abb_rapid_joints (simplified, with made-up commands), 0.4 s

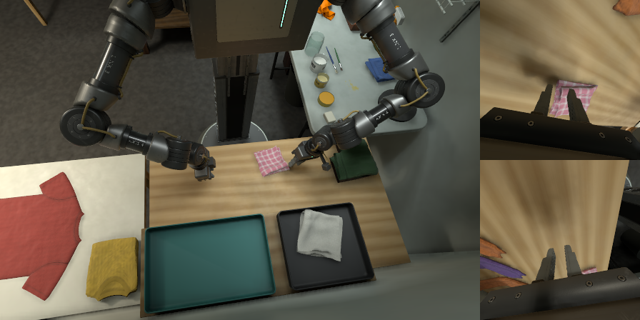R joints 62 39 -101 110 -54 -24 63, 392 -179 892, 1 26 -97, -100 4 0, 19. L joints 62 37 -109 106 -42 -24 -24, 392 173 864, 3 -29 -96, 17 -94 30, 30. Torso joints 914. Base. Camera 734 -165 1831, -37 11 -92, 16 99 5
T_ROB_R: MoveAbsJ [61.8,38.6,-101.0,109.5,-53.6,-24.3,62.8], v10, fine, tool0;
T_ROB_R: g_MoveTo 19.3;
T_ROB_L: MoveAbsJ [62.3,37.4,-108.9,106.0,-42.2,-23.7,-24.2], v10, fine, tool0;
T_ROB_L: g_MoveTo 29.7;
Set_torso [914.2];
Set_base [0.0,0.0,0.0];

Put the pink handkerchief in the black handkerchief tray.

T_ROB_R: MoveAbsJ [61.8,38.5,-101.0,109.4,-53.7,-24.2,62.8], v10, fine, tool0;
T_ROB_L: MoveAbsJ [61.9,32.9,-106.0,105.8,-50.0,-27.3,-0.7], v50, fine, tool0;
T_ROB_L: g_MoveTo 31.6;
